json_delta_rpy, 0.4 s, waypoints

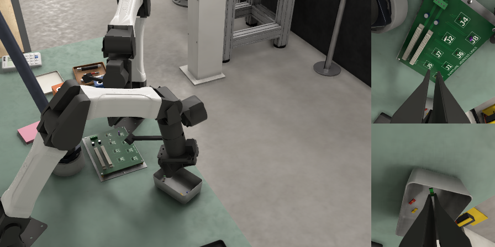R 299 64 36, 19 5 -98, -26 97 0, 5. L 94 113 112, 6 -23 -97, 32 93 -20, 10. Camera 720 -691 916, -34 70 -63, 90 44 0

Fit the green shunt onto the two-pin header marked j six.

{"right": {"position": {"x": -10.8, "y": -3.8, "z": 43.9}, "rotation": {"roll": 8.5, "pitch": 8.8, "yaw": -15.8}, "grip": 0.03}, "left": {"position": {"x": 43.3, "y": -6.7, "z": 4.8}, "rotation": {"roll": -13.0, "pitch": -2.8, "yaw": 21.0}}}
